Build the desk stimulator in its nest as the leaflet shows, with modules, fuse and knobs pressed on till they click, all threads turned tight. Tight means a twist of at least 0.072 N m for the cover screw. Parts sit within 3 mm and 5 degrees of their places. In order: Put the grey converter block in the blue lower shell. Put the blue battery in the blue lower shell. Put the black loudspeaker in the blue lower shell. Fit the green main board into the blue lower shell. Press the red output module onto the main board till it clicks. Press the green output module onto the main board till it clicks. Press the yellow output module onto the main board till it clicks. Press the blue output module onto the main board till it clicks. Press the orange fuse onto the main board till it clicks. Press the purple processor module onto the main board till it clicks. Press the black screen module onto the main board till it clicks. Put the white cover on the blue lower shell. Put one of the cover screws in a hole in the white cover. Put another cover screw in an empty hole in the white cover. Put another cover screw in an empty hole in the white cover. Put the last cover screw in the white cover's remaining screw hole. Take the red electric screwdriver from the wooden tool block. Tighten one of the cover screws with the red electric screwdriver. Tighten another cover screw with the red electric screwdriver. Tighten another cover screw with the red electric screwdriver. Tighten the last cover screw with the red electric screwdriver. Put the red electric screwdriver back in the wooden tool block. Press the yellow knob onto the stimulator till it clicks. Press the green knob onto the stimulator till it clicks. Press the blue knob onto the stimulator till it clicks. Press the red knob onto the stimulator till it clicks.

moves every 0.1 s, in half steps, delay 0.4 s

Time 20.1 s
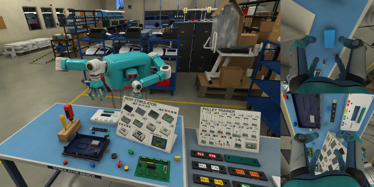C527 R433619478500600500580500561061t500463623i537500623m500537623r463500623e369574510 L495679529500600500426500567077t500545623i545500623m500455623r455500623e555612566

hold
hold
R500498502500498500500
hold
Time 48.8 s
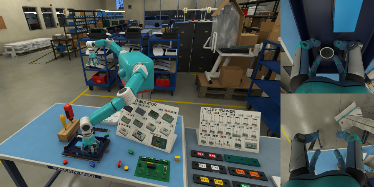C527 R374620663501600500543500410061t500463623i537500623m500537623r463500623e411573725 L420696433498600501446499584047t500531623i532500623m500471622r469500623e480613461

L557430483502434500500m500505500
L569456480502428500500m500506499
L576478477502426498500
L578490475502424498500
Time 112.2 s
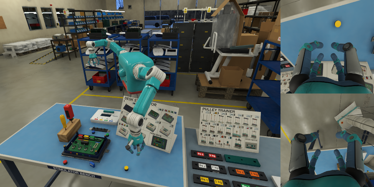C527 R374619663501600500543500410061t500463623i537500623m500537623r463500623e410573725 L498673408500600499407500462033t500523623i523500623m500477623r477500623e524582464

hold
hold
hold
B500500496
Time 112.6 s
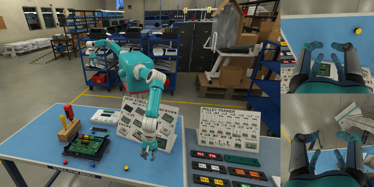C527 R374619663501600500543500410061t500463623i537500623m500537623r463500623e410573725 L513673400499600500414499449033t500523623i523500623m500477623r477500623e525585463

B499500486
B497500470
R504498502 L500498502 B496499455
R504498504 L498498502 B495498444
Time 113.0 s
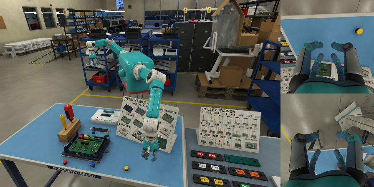C527 R374619663501600500543500410061t500463623i537500623m500537623r463500623e411573725 L514673400500600500414500449033t500523623i523500623m500477623r477500623e525586463

B494498434
R500498502 L496498500 B494497427
B494495424
B494494427
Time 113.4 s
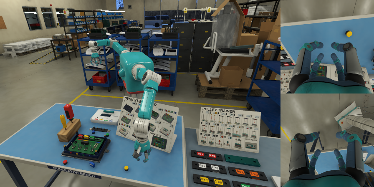C527 R380619671501600500536500407061t500463623i537500623m500537623r463500623e421573730 L500673398499600500410499456033t500523623i523500623m500477623r477500623e516586460

B494492430
B495491438
B495490451
B496489467
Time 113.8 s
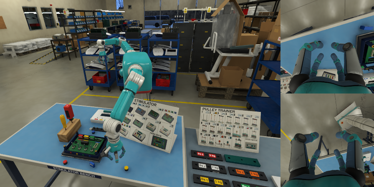C527 R397619690501600500518500402061t500463623i537500623m500537623r463500623e448573740 L463673399500600500404500473033t500523623i523500623m500477623r477500623e490586457

R500498498 L504498498
hold
R498498498 L504498498
hold
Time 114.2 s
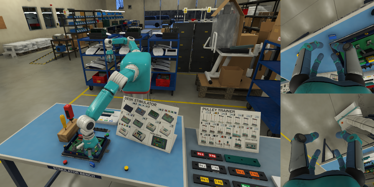C527 R414619703501600500502500400061t500463623i537500623m500537623r463500623e473573744 L431673406500600500401500489033t500523623i523500623m500477623r477500623e468586458

hold
hold
hold
L506528500506486502500 B500500500
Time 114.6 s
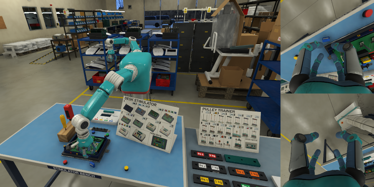C527 R416620705501600500499500400061t500463623i537500623m500537623r463500623e476573744 L426673407500600500400500492033t500523623i523500623m500477623r477500623e464586458

L512556499510472503500
L510562497512468503500
L508548497510474503500
L506528500506486502500
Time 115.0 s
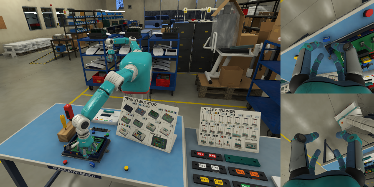C527 R417620705501600500499500400061t500463623i537500623m500537623r463500623e476573744 L426673407500600500400500492033t500523623i523500623m500477623r477500623e464586458

L506510500
R500498500 L504502500500498500500
hold
hold
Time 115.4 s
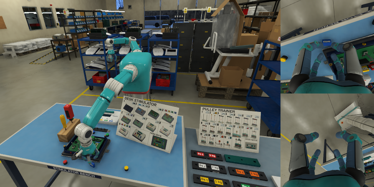C527 R417619704501600500499500400061t500463623i537500623m500537623r463500623e476573744 L428685407497600508404499472033t500523623i523500623m500477623r477500623e462597457

hold
L498508504498504500500
L498520508498506500500
L498526508
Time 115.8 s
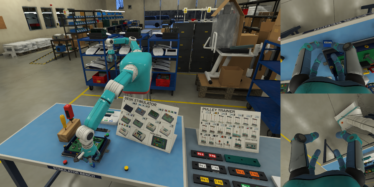C527 R417619705501600500499500400061t500463623i537500623m500537623r463500623e476573744 L429687407496600508405499469033t500523623i523500623m500477623r477500623e462598457

L500526502500502500500
L500524500
L502520502
L502514502
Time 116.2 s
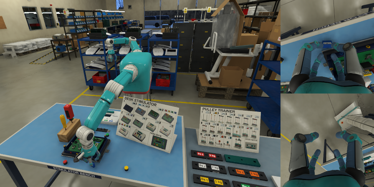C527 R417620705501600500499500400061t500463623i537500623m500537623r463500623e476573744 L428689408497600508404499471033t500523623i523500623m500477623r477500623e462599457

L502506500
hold
hold
L500498498t500495500i495500500m500505500r504500500
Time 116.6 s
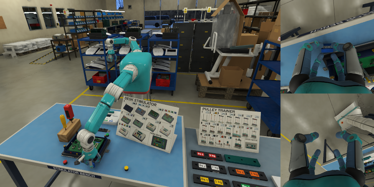C527 R417620705501600500499500400061t500463623i537500623m500537623r463500623e476573744 L428695408497600508404499472033t500523623i523500623m500477623r477500623e462604457

L498498496t500491500i491500500m500509500r509500500
Lt500490496i486500494m500514494r514500494
Lt500497500i497500500m500503500r503500500
Lt500496499i495500498m500505498r505500498
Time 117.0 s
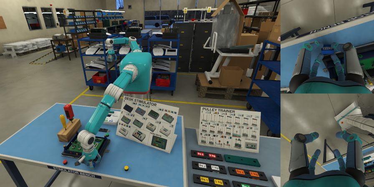C527 R417620705501600500499500400061t500463623i537500623m500537623r463500623e476573744 L428696408497600508404499472033t500523623i523500623m500477623r477500623e461605457

Lt500483492i477500487m500522488r522500488
Lt500472480i463500469m500537470r537500470
Lt500469474i460500461m500540461r540500461
Lt500471475
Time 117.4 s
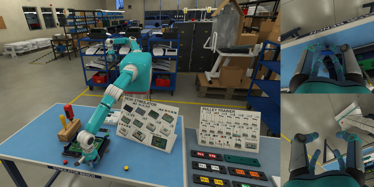C527 R417620705501600500499500400061t500463623i537500623m500537623r463500623e476573744 L428696408497600508404499472018t500516622i516500622m500484622r484500622e461606457

L502492500t500472476
L502462500t500472477
L500428502500498502500
L502398508498490502500
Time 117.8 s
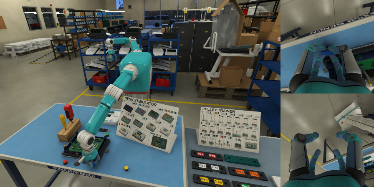C527 R417620705501600500499500400061t500463623i537500623m500537623r463500623e476573744 L428696407497600508404499472013t500512622i514500622m500486622r485500622e461606457

L501384524498484500500
L500402558498482500500
L500434590498482500500
L501470614500480500500
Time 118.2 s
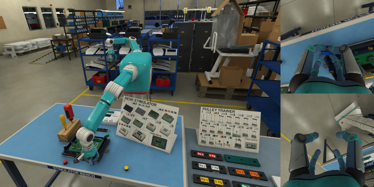C527 R417619704501600500499500400061t500463623i537500623m500537623r463500623e476573744 L428688408496600507404498472013t500512621i514500622m500486622r485500622e463598457

L498500624500480502500
L499530616500482502500
L500548598500486500500
L502554570500490500500
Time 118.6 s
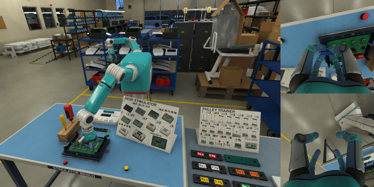C527 R417620705501600500499500400061t500463623i537500623m500537623r463500623e476573744 L428668419495600504408497460013t500512621i514500622m500486622r486500622e467573462

L501550544
L501536522
L500522506
L500510500
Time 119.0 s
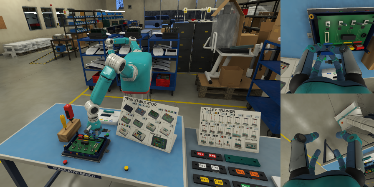C527 R417620705501600500499500400061t500463623i537500623m500537623r463500623e476573744 L428674444494600502415496448013t500512621i514500622m500486622r486500622e466563468

L500502500
L502500500
hold
R502498500
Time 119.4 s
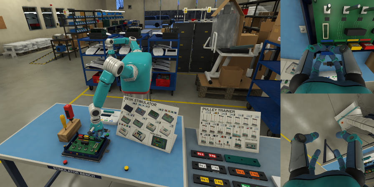C527 R417619704501600500499500400061t500463623i537500623m500537623r463500623e476573744 L428682450494600502416496446013t500512621i514500622m500486622r486500622e464567466

hold
hold
hold
L500500502504500498500
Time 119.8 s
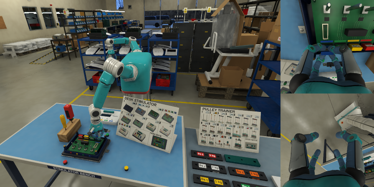C527 R417620705501600500499500400061t500463623i537500623m500537623r463500623e476573744 L428683450494600502416496446013t500512621i514500622m500486622r486500622e464568465

L500502504506502494500
L500504504
L500504502502500498500
L502506502
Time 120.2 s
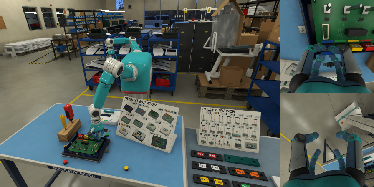C527 R417620705501600500499500400061t500463623i537500623m500537623r463500623e476573744 L428683450494600502416496446013t500512621i514500622m500486622r486500622e464568465

L502508502
L502508502
L502508500
L502510500
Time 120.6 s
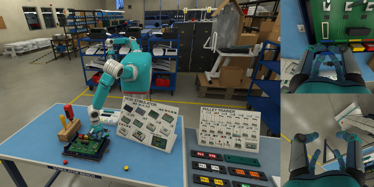C527 R417620705501600500499500400061t500463623i537500623m500537623r463500623e476573744 L428684451497600505415500447013t500512621i514500622m500486622r486500622e464570464

L502514500
L502518500t500473478i461499461r539499462
L502518500
L502518500
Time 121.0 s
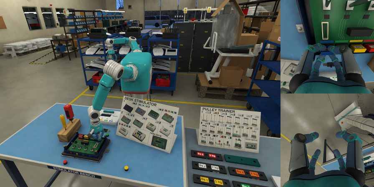C527 R417620705501600500499500400061t500463623i537500623m500537623r463500623e476573744 L428686451497600505415500447013t500512621i514500622m500486622r486500622e464571464

L500500498t500472476
L502498498
hold
hold
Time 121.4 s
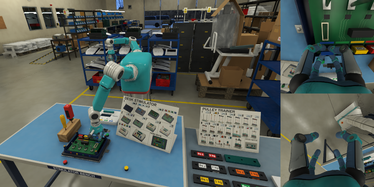C527 R417620705501600500499500400061t500463623i537500623m500537623r463500623e476573744 L428687451497600505415500447013t500512621i514500622m500486622r486500622e464573463

hold
hold
L502500500t500480487i470500478m500530478r530500479
Lt500495497i492500496m500508496r508500496
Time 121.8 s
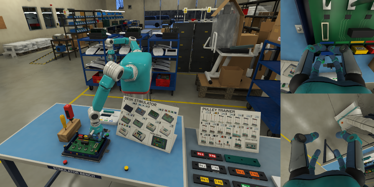C527 R417620705501600500499500400061t500463623i537500623m500537623r463500623e476574744 L428687451497600505415500447013t500512621i514500622m500486622r486500622e464572463

Lt500501500i501500500m500499500r499500500
Lt500502500i503500500m500498500r498500500
Lt500503500i504500500m500497500r497500500
Lt500505500i505500500m500495500r495500500
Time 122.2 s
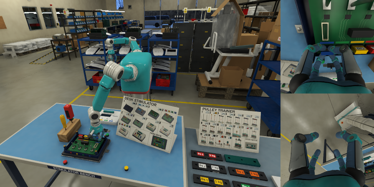C527 R417620705501600500499500400061t500463623i537500623m500537623r463500623e476573744 L428687451497600505415500447013t500512621i514500622m500486622r486500622e464572463

Lt500507501i507500501m500494501r494500501
Lt500507501m500494501r494500501
Lt500504501m500497501r497500501
hold
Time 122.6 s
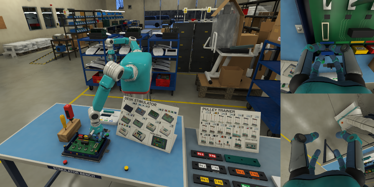C527 R417620705501600500499500400061t500463623i537500623m500537623r463500623e476573744 L428687451497600505415500447019t500515622i516500622m500483622r483500622e464572463

hold
hold
hold
hold
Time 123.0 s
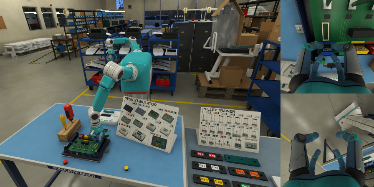C527 R417620705501600500499500400061t500463623i537500623m500537623r463500623e476573744 L428687451497600505415500447032t500523623i522500623m500477623r477500623e464573463

hold
hold
L502488500
L504458500
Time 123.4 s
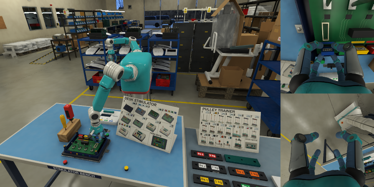C527 R417620705501600500499500400061t500463623i537500623m500537623r463500623e476573744 L428687451497600505415500447033t500523623i523500623m500477623r477500623e464573463

L506424502
L510396505498500500500
L512378507496500498500
L516372507
